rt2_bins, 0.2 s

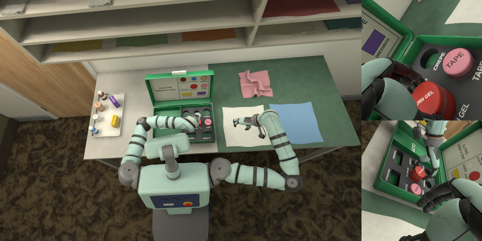R 367 -380 181, 0 0 -100, 46 89 0, 48, tips 13 9 104, 18 69 106, 3 70 105. L 469 -144 60, 0 0 -100, -93 38 0, 45, tips 13 -10 105, 18 -68 105, 3 -68 105. Base. Camera -11 -97 1209, 40 5 -92, -4 -100 -7

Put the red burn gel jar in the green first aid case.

0 128 128 128 128 128 128 102 128 128 128 128 128 128 128 128 128 128 128 122 128 128 128 161 128 128 128 128 128 128 128 128 128 128 128 128
